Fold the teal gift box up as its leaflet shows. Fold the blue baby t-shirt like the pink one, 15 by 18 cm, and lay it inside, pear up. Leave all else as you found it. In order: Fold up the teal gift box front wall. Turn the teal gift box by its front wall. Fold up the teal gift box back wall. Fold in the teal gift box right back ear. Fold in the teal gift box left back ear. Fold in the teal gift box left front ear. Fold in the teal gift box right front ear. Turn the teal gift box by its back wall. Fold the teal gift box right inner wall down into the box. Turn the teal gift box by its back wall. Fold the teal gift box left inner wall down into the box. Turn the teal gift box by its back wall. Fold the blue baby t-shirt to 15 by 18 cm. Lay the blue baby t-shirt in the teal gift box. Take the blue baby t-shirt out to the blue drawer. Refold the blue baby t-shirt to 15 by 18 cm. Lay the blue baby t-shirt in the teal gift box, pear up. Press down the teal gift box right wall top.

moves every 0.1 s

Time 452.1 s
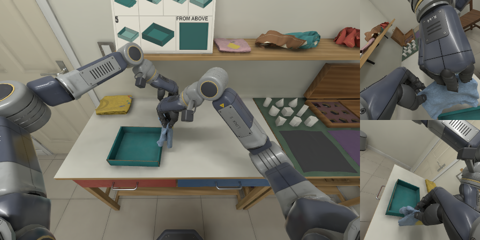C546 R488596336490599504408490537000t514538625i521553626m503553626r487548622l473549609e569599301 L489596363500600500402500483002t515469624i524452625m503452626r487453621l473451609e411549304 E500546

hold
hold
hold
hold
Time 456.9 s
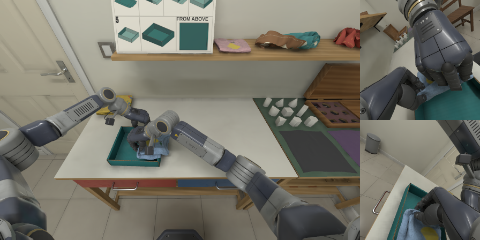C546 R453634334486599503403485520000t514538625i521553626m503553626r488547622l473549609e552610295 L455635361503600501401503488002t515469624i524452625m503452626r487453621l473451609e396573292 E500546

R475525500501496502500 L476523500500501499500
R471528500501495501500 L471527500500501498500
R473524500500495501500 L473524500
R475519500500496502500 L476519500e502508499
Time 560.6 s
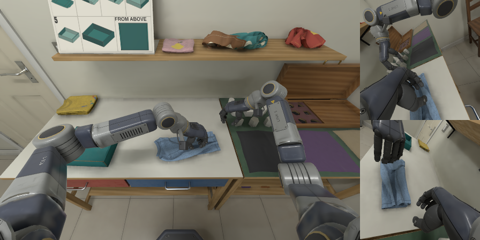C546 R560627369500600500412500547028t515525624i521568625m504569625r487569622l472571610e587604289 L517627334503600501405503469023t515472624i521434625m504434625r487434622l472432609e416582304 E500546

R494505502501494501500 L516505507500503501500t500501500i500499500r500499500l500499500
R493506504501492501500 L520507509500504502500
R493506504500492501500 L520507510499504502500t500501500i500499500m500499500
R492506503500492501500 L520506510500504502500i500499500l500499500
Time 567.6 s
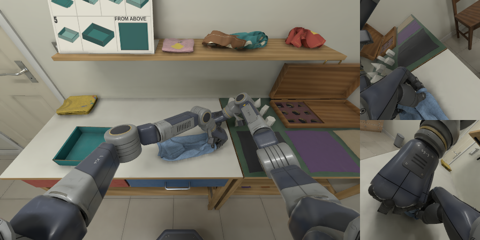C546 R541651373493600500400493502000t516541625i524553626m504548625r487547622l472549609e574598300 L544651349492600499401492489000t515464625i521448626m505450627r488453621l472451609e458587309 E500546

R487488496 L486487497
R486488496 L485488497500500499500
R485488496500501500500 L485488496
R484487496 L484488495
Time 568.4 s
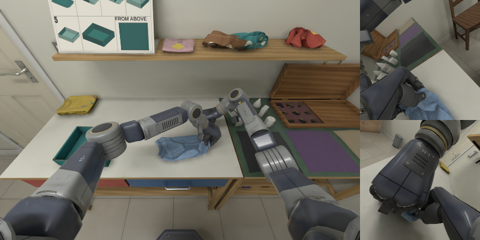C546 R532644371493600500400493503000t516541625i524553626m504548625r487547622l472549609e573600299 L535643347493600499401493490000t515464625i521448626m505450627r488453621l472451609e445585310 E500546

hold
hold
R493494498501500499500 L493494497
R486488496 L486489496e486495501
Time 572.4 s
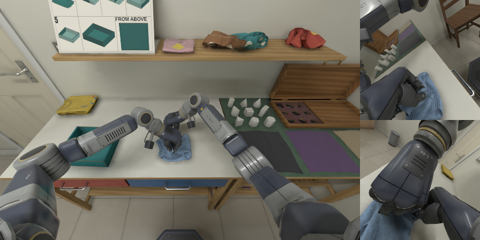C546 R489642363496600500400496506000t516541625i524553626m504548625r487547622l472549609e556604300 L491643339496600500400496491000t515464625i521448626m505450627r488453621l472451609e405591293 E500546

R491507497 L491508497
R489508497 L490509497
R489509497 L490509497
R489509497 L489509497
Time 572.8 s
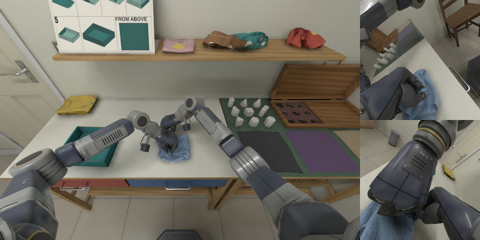C546 R484646362496600500400496506000t516541625i524553626m504548625r487547622l472549609e554605300 L487647339496600500400496491000t515464625i521448626m505450627r488453621l472451609e403593290 E500546

R490509497500501500500 L490509496
R490508497 L490508497
R493506497 L493505498
hold
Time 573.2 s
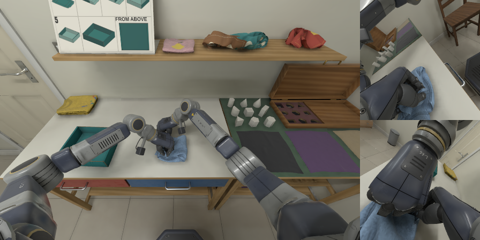C546 R480650361496600500400496507000t516541625i524553626m504548625r487547622l472549609e551605300 L483650338496600500400496491000t515464625i521448626m505450627r488453621l472451609e401596287 E500546

hold
hold
L501500499
hold
L502500499
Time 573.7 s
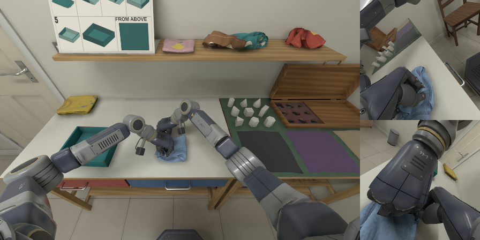C546 R480650361496600500400496507000t516541625i524553626m504548625r487547622l472549609e551605299 L483650338496600500400496491000t515464625i521448626m505450627r488453621l472451609e401596287 E500546

L502500499
hold
hold
hold
R502494499 L501494499
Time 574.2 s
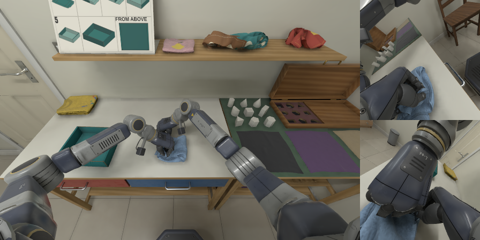C546 R480650361496600500400496507000t516541625i524553626m504548625r487547622l472549609e551605299 L483651338496600500400496491000t515464625i521448626m505450627r488453621l472451609e402596287 E500546

R503488499 L503489498
R504486499 L504486498e499492505
R504486499 L504485498e499491506
R504485499 L503485499e500493505
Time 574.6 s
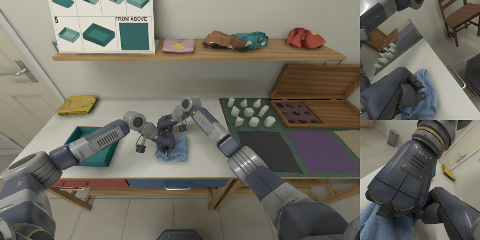C546 R481645361496600500400496507000t516541625i524553626m504548625r487547622l472549609e553604300 L484645337496600500400496491000t515464625i521448626m505450627r488453621l472451609e401593288 E500546

R503484499 L503485499e500494504
R503484499 L502485499e500493504
R502486499 L501486499e500495503
R499490499 L499490499e499496502
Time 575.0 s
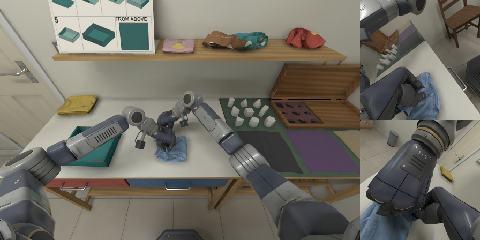C546 R482639361496600500400496507000t516541625i524553626m504548625r487547622l472549609e554603301 L485640337496600500400496491000t515464625i521448626m505450627r488453621l472451609e401590290 E500546

R496494498 L497494499e498497500
R493499498 L494500499e497500497
R492505499 L491505499e496502495
R491509499 L490510499
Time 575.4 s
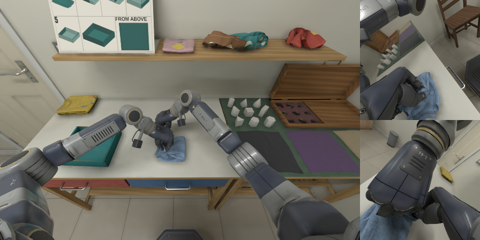C546 R479638361496600500400496507000t516541625i524553626m504548625r487547622l472549609e552602302 L482639337496600500400496491000t515464625i521448626m505450627r488453621l472451609e399590288 E500546

R491511499 L491512499
R492513499 L492512499
R494513499 L493512499
R495512499 L495513499
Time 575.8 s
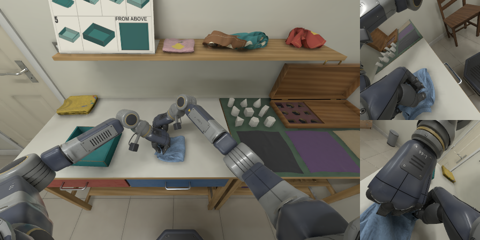C546 R475644361496600500400496507000t516541625i524553626m504548625r487547622l472549609e549602301 L478644337497600499400497491000t515464625i521448626m505450627r488453621l472451609e398593285 E500546

R496512499 L496513499
R497512498 L497512499
R498511498 L498511499
R499506499 L499506499
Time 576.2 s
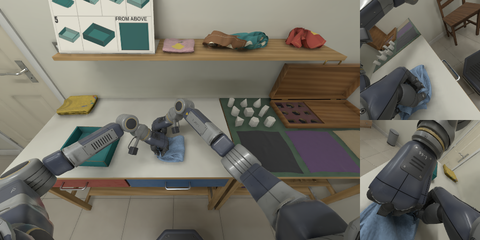C546 R474649361496600500400496507000t516541625i524553626m504548625r487547622l472549609e547603301 L477650338496600499400496491000t515464625i521448626m505450627r488453621l472451609e398596284 E500546

R501502499
hold
hold
hold
L501500499
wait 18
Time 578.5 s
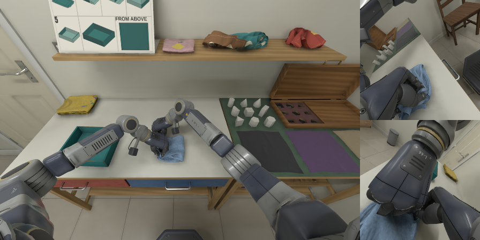C546 R474650361496600500400496507000t516541625i524553626m504548625r487547622l472549609e547603301 L476651338496600500400496491000t515464625i521448626m505450627r488453621l472451609e398596283 E500546

R498499499t502522490i496486494r500501500 L498499499t502477491i499513494m500509495
R496497499t501516494i496490496m500498498r500503500l500502501 L496498499t501486495i500506497m499502497r499494501l499495501
R497488499t500498498i497503498m500509499r500511500l499511501 L496493499t500499498i500494499m499491499r499487501l499487501
R501480499t500498500i498500499m500506500r500507500l500506500e499496503 L498488499t500499500i500496500m499495499r500492500l500493500e497493502
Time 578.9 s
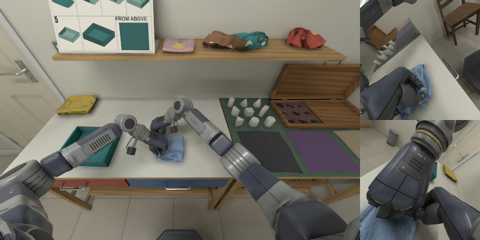C546 R473647361496600500400496507000t515541624i521556626m504552625r487553622l472555610e547602301 L475649337496600500400496491003t515462624i521444626m504445626r487444622l471443610e398595283 E500546

R507477499t500488500i499508499m500514501r501508499l500512500e502497502 L499485499t500509500i499489499m500488499r501487500l501490500e497491503
R512478499t501492501i500505500m500506501r500505500l501505500 L498484499t500507501i499493500m500495500r501496499l501495499e497492503
R518479500500501500500t501488500i500511499m500510500r500509500l500509500 L498484500500500499500t500508500i500492500m500493500r500493500l500493500e497493502
R523481500t500497500i500503500m500502500r500505500l500503500 L497483501t500503500i500497500l500495500
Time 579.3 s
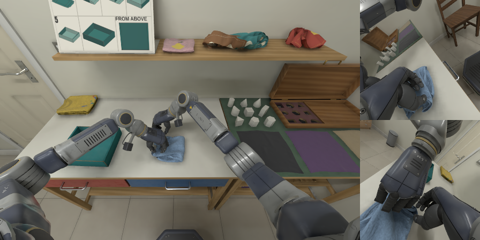C546 R478637362496600500400496508019t515529625i521564625m504563625r487562621l472564610e550602302 L474642338497600500400497491020t515471624i521435625m504436626r488436622l472435609e396592283 E500546

R527483500500501499500t500496500i500505500m500505500r500507500l500506500 L495483501500500499500t500503500i500498500m500497500r500496500l500495500
R529485499500502500500t500498500m500504500r500505500l500505500 L495483502t500502500i500498500m500498500r500497500l500496500
R531486498500502500500i500503500 L494484503500499499500
R532488497t500498500r500502500 L494485505500499499500t500502500m500498500
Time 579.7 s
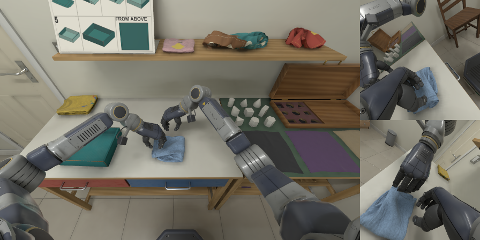C546 R491631362497600501401497510025t515527625i521567625m504567625r487567621l472570610e558603301 L471635339499600500401499490024t515473624i521433625m504434626r488433622l472431609e394589283 E500546

R533491495500501500500 L496487507500499499500r500499500
R533493493500502500500i500501500r500501500l500501500 L498489510i500499500l500499500
R534494492t500499500 L500491512501499500500t500501500
R534496491499501500500t500499500m500501500r500501500 L501493514t500501500i500499500m500499500r500499500l500499500
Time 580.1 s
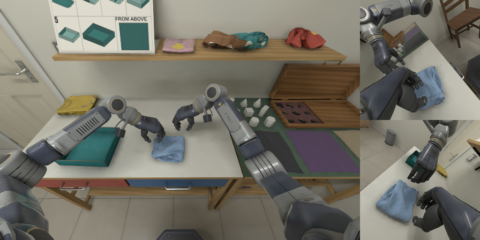C546 R506628359497600501401496512027t515526625i521568625m504568625r487569621l472571610e567606297 L470631344500600500401500489027t515474624i521432625m504432626r488432622l472430609e395587285 E500546

R531497489499501500500 L502495516500499501500e508491514
R527498486500501500500t500499500i500501500r500501500l500501500 L503496517t500501500i500499500m500499500r500499500l500499500
R522500482 L503496516500499501500
R517501477500500501500t500499500m500501500 L502496515500499501500t500501500i500499500m500499500r500499500l500499500
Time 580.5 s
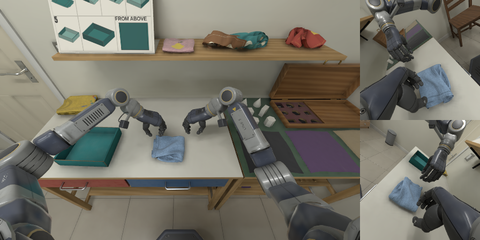C546 R516628352496600501401496513029t515525624i521569625m504569625r487570622l472571610e574610291 L471629352498600499401498487029t515475624i521431625m504431626r487431622l472429609e398584291 E500546

R512502474 L502496514
R508503473500500501500t500499500i500501500r500501500l500501500 L502497514500499501500t500501500i500499500r500499500l500499500
R506503473500500501500 L502497514
R506503475500500501500 L502497512
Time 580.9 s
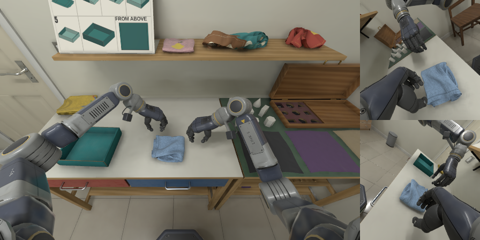C546 R520629341494600502401494514030t515524624i521570625m504570625r487570622l473572609e576617281 L472628359497600499401497486030t515476624i521430625m504431626r487430622l472428609e402582296 E500546

R503502485 L501498507
R501500494
R500499499499500500500
hold
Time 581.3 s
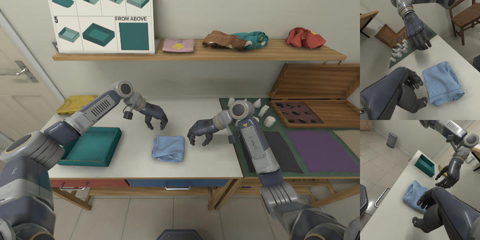C546 R520629339494600501401493514031t515524624i521570625m504570625r487571622l473572609e576619278 L472627360497600499401497486030t515476624i521430625m504431626r487430622l472428609e404582297 E500546

hold
hold
hold
L500499498
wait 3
R495503498500500501500 L509501499500500502500
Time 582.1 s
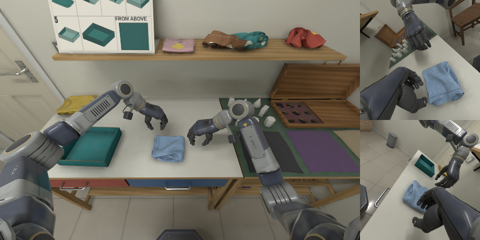C546 R520629339494600501401493514031t515524624i521570625m504570625r487571622l473572609e576619278 L472627360497600499401497486030t515476624i521430625m504431626r487430622l472428609e404582297 E500546

R489505496500499502500t500499500m500501500l500501500 L519504500500501503500t500501500m500499500l500499500e512495510
R486506496501499502500 L524505500500502503500e516495512
R485507496501499502500i500501500r500501500e491505497 L524505501500501503500i500499500r500499500e517497512
R485507496500499502500e491505497 L524506500500501503500e519497512
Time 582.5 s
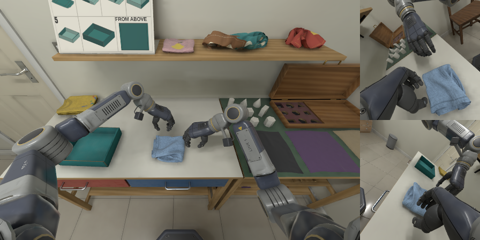C546 R515632338491600501401491512032t515523624i521570625m504570626r487571622l473573609e574621277 L481630360493600499401493488032t514476624i521430625m504430626r487429622l473427609e410580301 E500546

R484507496500499503500t500499500 L525506500500502503500t501501500
R484508496501498503500 L525507500500502503500
R485509496501498503500 L525510500500502503500
R487511497 L523512500500501503500
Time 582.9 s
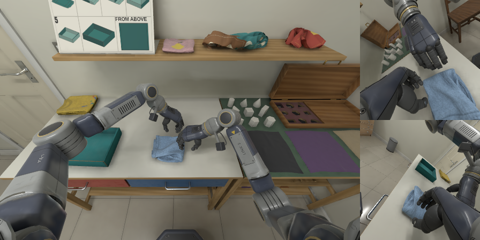C546 R507636336487599501401487510033t515523624i521571625m504570626r487571622l473573609e571623275 L491634361488599499401488491033t515477624i521429626m504430626r487429622l473427609e419580306 E500546

R488512498500500502500 L520514499500501503500
R489513499500499502500 L517516499
R490513499 L515518500501501501500
R491512499501499501500 L513518500500501502500e517504503
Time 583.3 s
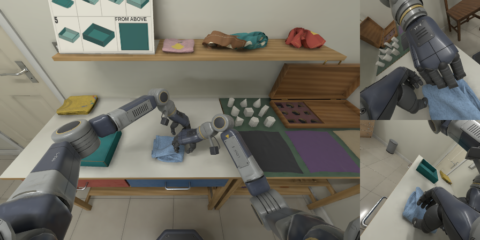C546 R502642336484599501402484509033t515523624i521571625m504570626r487571622l473573609e569625274 L499641361485599499402484492033t515477624i521429626m504430626r487429622l473427609e427582308 E500546

R492511499 L512516499e516502504
R495507499500500501500 L508508499
L502502499
L499499499501500500500
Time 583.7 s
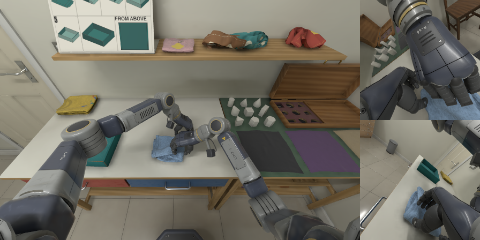C546 R500645336483599501402483508033t515523624i521571625m504570626r487571622l473573609e568625273 L503645361483599498402483493033t515477624i521429626m504430626r487429622l473427609e431582309 E500546

hold
hold
R500505499 L500505499
R499510499 L499510499
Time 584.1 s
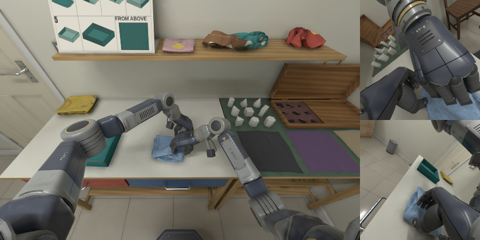C546 R500646336483599501402483508033t515523624i521571625m504570626r487571622l473573609e568625273 L502646361483599499402483493033t515477624i521429626m504430626r487429622l473427609e431583309 E500546

R499513499 L499513499
R499512499 L499513499
R499513499 L499513499
R499513499 L499513499
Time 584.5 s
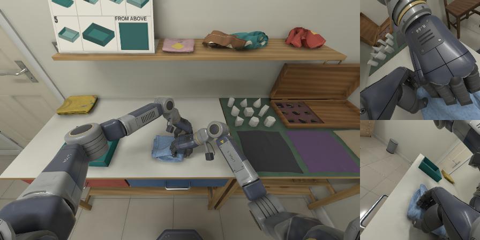C546 R500652336483599501402483509033t515523624i521571625m504570626r487571622l473573609e567626271 L502652361483599499402483493033t515477624i521429626m504430626r487429622l473427609e432586308 E500546

R500512499 L500511499
R500509499 L500508499
R500505499m500501500
L500501498
